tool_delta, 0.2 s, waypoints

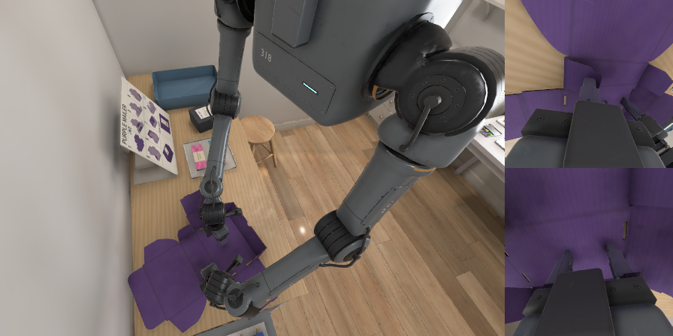R -84 915 323, 0 100 0, -60 0 80, 66. L -90 889 169, -22 93 31, -54 -37 76, 0. Base. Camera 930, 5 81 58, 100 -6 0

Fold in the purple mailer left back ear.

R497500508500500500501 L498487495491500500500 B501501500
